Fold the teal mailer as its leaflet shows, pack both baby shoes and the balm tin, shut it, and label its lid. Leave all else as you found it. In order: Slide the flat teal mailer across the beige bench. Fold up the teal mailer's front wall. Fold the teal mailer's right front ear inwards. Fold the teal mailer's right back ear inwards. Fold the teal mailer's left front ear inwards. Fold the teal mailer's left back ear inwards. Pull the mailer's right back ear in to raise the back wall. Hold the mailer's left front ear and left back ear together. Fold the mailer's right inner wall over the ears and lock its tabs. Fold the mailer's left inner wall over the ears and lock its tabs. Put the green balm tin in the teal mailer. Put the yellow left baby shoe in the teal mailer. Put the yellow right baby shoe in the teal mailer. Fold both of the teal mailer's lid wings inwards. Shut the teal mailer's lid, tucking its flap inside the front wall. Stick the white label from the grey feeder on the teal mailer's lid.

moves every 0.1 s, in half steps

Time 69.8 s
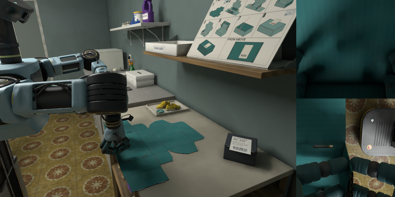C519 R461618422500600500407500463000t519496607i519512608m481513606r481490605e473529354 L456625458500600500537500407112t518566631i519434631m481434631r481566632e419528511

Rt500487500i500509499m500509500r500489501 Lt500499501
Rt500477504i500521506m500523510r500475511 Lm500500499
Rt500481505i500524508m500526512r500473512 Lt500499501r500500499
Ri500517507m500517509r500473511
Rt500496502i500501500m500500499r500490505
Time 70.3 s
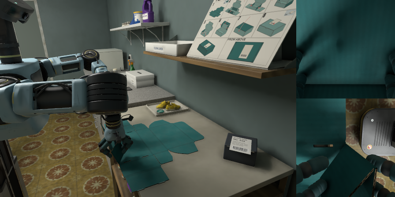C519 R461618422500600500407500463043t519473612i519532616m481535617r481465618e473529354 L456625458500600500537500407112t519566631i519434631m481434630r481567631e419528511

Ri500497497m500494495r500498501 Lr500499500
R498490500i500496497r500502499
R500470500r500502499 Lm500499501
R504442499m500499499r500502499
R514416496500498500500i500499499 Li500506502
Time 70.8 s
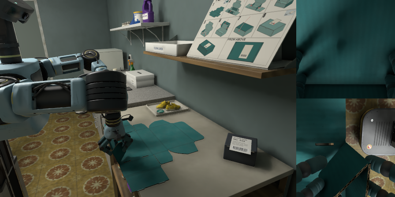C519 R461614422500600500407500463042t519471613i519529613m481529613r481463619e473528353 L456625458500600500537500407112t519566631i519434631m481434631r481566631e419528511

R531410491505484495500
R556430481514454488500e479466434 Lr500499501
R580458471523428480500r500504497
R599484462528410473500r500507495
R609496458530406471500 Li500505502r500498501
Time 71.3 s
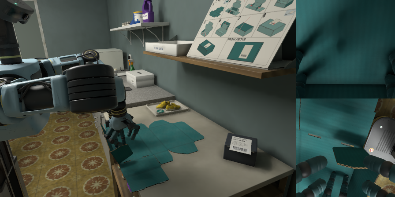C519 R473602418507599512424513436041t519471613i519528613m481529613r481468616e469523339 L456625458500600500537500407112t519566631i519434631m481434631r481567631e419528511

R615504457530404471500 Lm500500499
R616510465530404471500 L496510501501500494500
R616516479531402469500 L494510501505500483500
R615524498531402469500 L492510499512500474500
R616534516531402469500 L490510500515500467500
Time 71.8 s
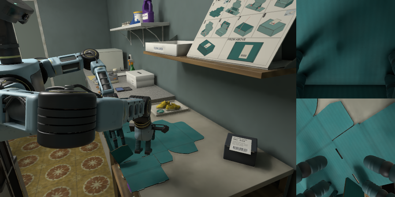C519 R497604413507592539486540409041t519471613i519528613m481529613r481471613e463530325 L455625458507600503537500407112t519566631i519434631m481433630r481567631e419526511

R610548527530408471500 L492512499513500469500
R598562533528420473500 L494512501507500479500m500501501
R574576529523438480500 L496510501
R542582522514464488500 Lr500497501
R516572512507484493500 Li500504501
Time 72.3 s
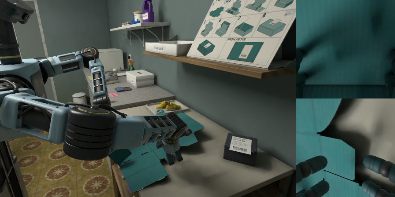C519 R515616418495583556539553425041t519471613i519528613m481529613r481471613e468543335 L455625458521597508537500407112t519566631i519435631m481433630r481566631e420524509

R501546508 Lm500502501
R497522505 Li500504501
hold
hold
Lt500500499i500503502m500503502
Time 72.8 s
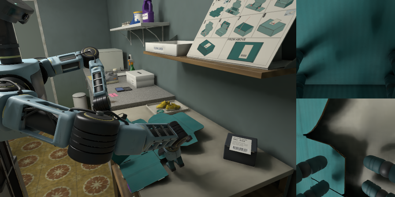C519 R516622418495582557541553426041t519471613i519528613m481529613r481471613e468547337 L455625458521597508537500407112t519565631i519435631m481433631r481566631e420524509

hold
Li500503501
R496498503
Lt500501501m500504501
hold
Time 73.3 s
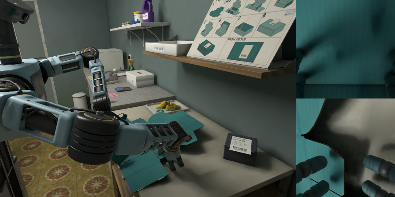C519 R515622418496582557541553426041t519471613i519528613m481529613r481471613e468547337 L455625458521597508537500407112t519566631i519435631m481433631r481566631e420524509

R498498502 Li500502501
hold
hold
R491500520e506494513
R482500539 Lm500504502
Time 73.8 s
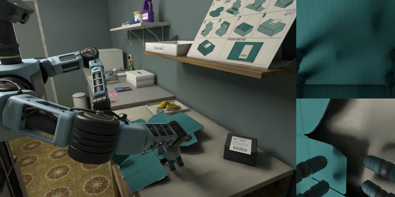C519 R515622419496582557541553426041t519471613i519528613m481529613r481471613e468546337 L455625458521597508537500407112t519566632i519435631m481433631r481566631e420524509

R476500554
R475498559 L498510502500500500500m500505502
R483496543495500505500 L501510504497500509500i500501501
R490496528490500512500 L501510504493500517500t500500499
R496498513484500517500 L503510504490500524500i500501500
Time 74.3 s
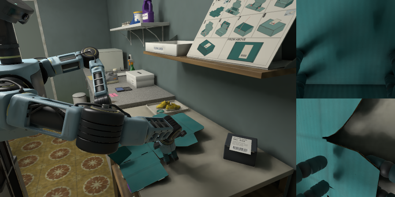C519 R511622428494583555540552425041t519471613i519528613m481529613r481471613e471545344 L455625458517598507537500407112t519567631i519435632m481434631r481567631e420525510

R500498510483500519500 L503510504488500528500r500497502
R499496508483500519500i500501501 L503510504488500528500t500499500
R498492511482502517500 L503508504488500526500
R493478521479502507500 L500508502491500520500
R486464537473500498500 Lr500497501
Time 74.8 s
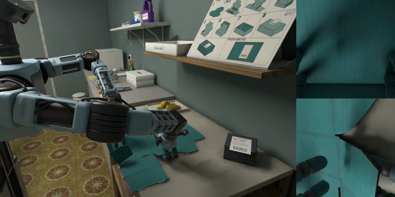C519 R511621430483588544533548418042t519471613i519530614m481529613r481471613e473544352 L456625458499600500537500407112t519567630i519434631m481434631r481566632e419528511

R476460554462500488500 Li500501501
R471468570452500481500i500499499 Lt500499501
R466488578446500478500 Lr500498500
R466508580444500477500
R468524576454500481500
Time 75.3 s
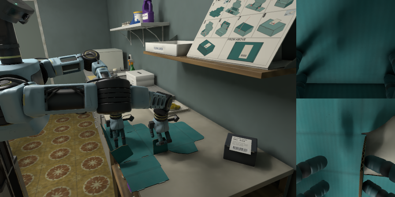C519 R506617442493599515536516408041t519471613i519529613m481529613r481471613e473536373 L456625458497600499537500407112t519566631i519434631m481435631r481565631e419528511

R470534568467500485500 Lm500503501
R476540552
R482542539
R488538526 Lr500499501
R491532518 L496502501t500493500i500507500m500507500r500493500
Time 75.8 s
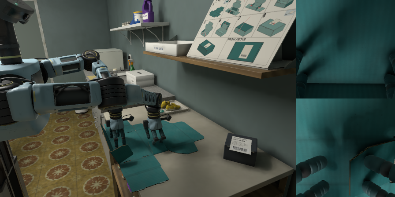C519 R502624453500600500537500407041t519471613i519529613m481529613r481471613e468541390 L456625458497600499537500407112t519566631i519434631m481435631r481566631e419528511

R493522509 L495470505500492500500t500487500i500512500m500512500r500488500
R496508503 L493430509500484498500i500512500r500488500
R496482501 L490386514501474496500t500488500i500512500m500510499r500489500
R494458501 L482368515503466495500t500488499i500511500m500510500r500489500
R486436500 L470392517504438497500t500488493i500511497m500511496r500489496
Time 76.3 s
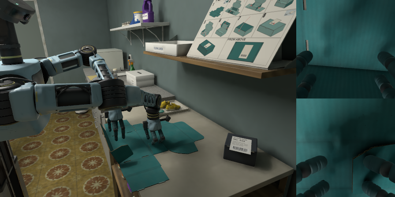C519 R502624454500600500537500407041t519471613i519528612m481528613r481471613e467541391 L454611460499600499548500412083t519548631i519449631m481450631r481550631e414520515

R477426496 L460432517502410498500t500486487i500511491m500511490r500489491
R457440487e513440468 L450470518500386500500t500485484i500514485m500515485r500485484e465466522
R437460474 L444490519500376500500t500494497i500511495m500510495r500490495e467472520
R422482466 L438500520500372502500t500496499i500512496m500511496r500489496e467476520
R415494461 L436504520500372502500t500497496i500504494m500504494r500496494e467482520
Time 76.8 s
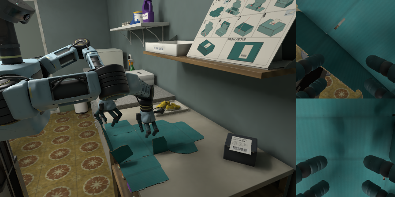C519 R493614452501600500537500407041t519471613i519528613m481528613r481471613e470529384 L445602464501600500595499468048t519532619i519467621m481468621r481532621e406512520

R413504461 L436504520500370502500i500501494m500501494r500499494e467486522
R413510461 L436504520500372502500i500501494m500501494r500499494e465488522
R415518463 L436506518500370502500t500498499i500502499m500502499r500498499e464502528
R417524463 L438506520500372502500t500494497i500509497m500509497r500491497e459518535
R417532465 L438504520500370502500t500501500i500501498m500501499r500500499e453538546
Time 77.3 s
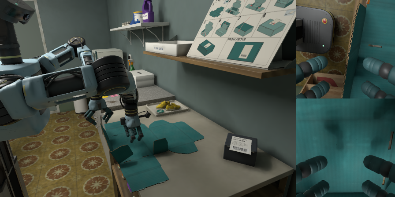C519 R476616444501600501537500407041t519471613i519528612m481528613r481471613e471523377 L432603469500600500583500556037t519526613i519472615m481473614r481527614e398511526

R422536466 L438504520500372502500e450540544
R435546474 L438504520501370508500e452544540
R452554481 L440506520504378514500t500501500m500498499e459540533
R474556488 L458504513504412514500e473530523
R487548492 L477502506503452508500
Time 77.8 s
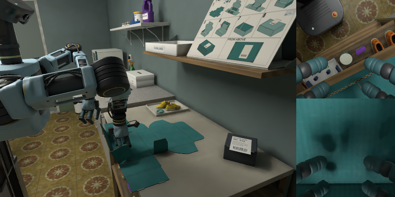C519 R464625439500600500537500407041t519471613i519528613m481528613r481471613e471525378 L420604473495600500512501599041t519529613i519472613m481472613r481529614e388519534

R495532495 Lr500500499
R497516496
hold
hold
Ri500501501m500501501
hold
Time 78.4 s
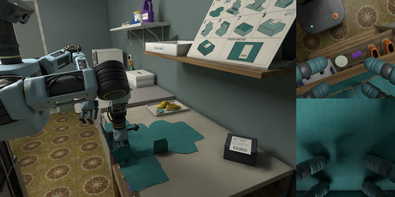C519 R463629439500600500537500407040t519472613i519528612m481528612r481471613e472527379 L419604473494600500504500600041t519529613i519472613m481472613r481528613e388519534

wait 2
L499498496
hold
Rt500499501
Ri500502502
hold
Rm500502502
hold
L495518497
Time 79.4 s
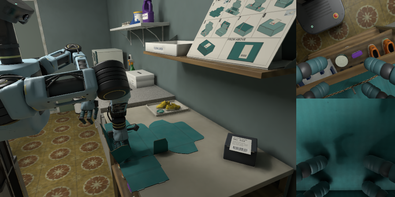C519 R463629439500600500537500407040t519472613i519528613m481528613r481471613e471527379 L419604473494600500504500600041t519529613i519472613m481472613r481528613e388519534

Rr500499501 L487550494500500498500e511534504
L485572494499500494500e509558507
L487576496500500490500e500572512
Ri500503502 L509560507500508488500e491568509
L538538522501522492500e487548510
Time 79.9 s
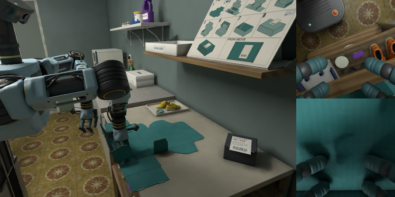C519 R463629439500600500537500407040t519472613i519528613m481528613r481471613e471527379 L418617473499600500506500600041t519529613i519471613m481472613r481528613e389530536

Rt500498501 L562514535499542496500e491520506
Rm500503502 L567496540500560498500
L566486534500574498500
L565484524500582498500
L563488512500588500500i500500499
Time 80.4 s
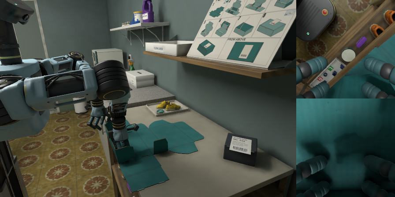C519 R463629439500600500537500407041t519471613i519528613m481528613r481472613e471527379 L432617480500600499550501587041t519529613i519472613m481472613r481528612e389531536

L561494502502588500500r500499500
L554498493502584500500t500499499i500502499m500502499r500498499
L546502482502574498500t500495498i500506498m500507497r500493497e545490477
L532502475500564498500t500493497i500510496m500511496r500490496e543494475
Ri500504502 L523502468500552498500t500491496i500513494m500513494r500488494
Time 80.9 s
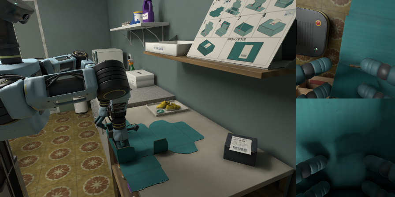C519 R463629439500600500537500407041t519471613i519528613m481528613r481472613e471527379 L441617478500600500588500548028t519523610i519479610m481477611r481522610e397529532

L515502465500536500500t500496498i500507497m500509496r500493496
Rr500498501 L508504464500520500500t500502499i500496500m500498498r500503499
L505502467t500501501i500496502m500499500r500503501
Ri500504501m500503501 L501502469i500497501m500498500r500503501
L500502474t500495500i500504500r500501501
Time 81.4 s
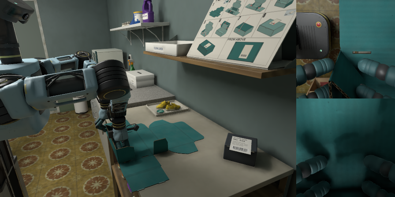C519 R463629439500600500537500407041t519471613i519529613m481529613r481472613e471527379 L443617472500600500593500537025t519521609i519480609m481478609r481521609e402530528

L498502478t500495500i500505500
L497502480t500495500i500499500
L497502482t500495500i500499500
L495502485t500495500
L496502486t500495500
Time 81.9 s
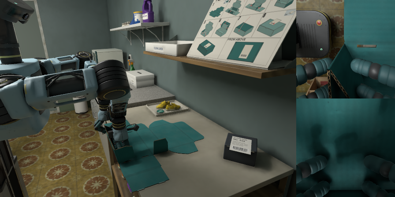C519 R463629439500600500537500407041t519471613i519529613m481529613r481472613e472527379 L442618469500600500593500537016t519512609i519480610m481478609r481522609e405530527

Lt500495500
Lt500495500
L499500496t500495500
Lt500500499i500502499m500501500r500499499
Lt500499498i500506497m500505498r500495497
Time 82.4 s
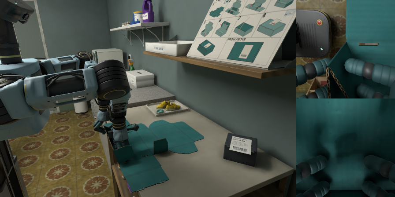C519 R463629439500600500537500407041t519471613i519529613m481529613r481472613e472527379 L442618468500600500593500537011t519507609i519480609m481479609r481521609e405531526

Lt500497496i500510494m500509495r500490495
Ri500504502m500504502 Lt500495495i500512492m500511493r500488493
Rr500497501 Lt500496497i500509494m500508495r500491495
Rt500498500 Lt500495499i500508496m500506498r500494498
Lt500495498
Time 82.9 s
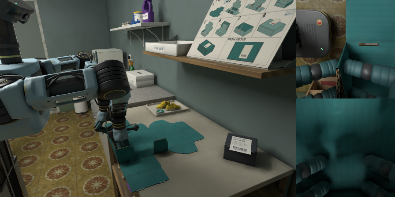C519 R463629439500600500537500407041t519471613i519529613m481529613r481471613e471527379 L442618468500600500593500537000t519504606i519488606m481487605r481510604e405531526

L499498496t500495498i500507497m500505499r500497500
Lt500495497
Lt500496498i500506497m500504498
Lt500498499i500502498m500501499r500499499
Lt500501500i500499500m500499500r500501500
Lt500503500i500497500m500497500r500503500
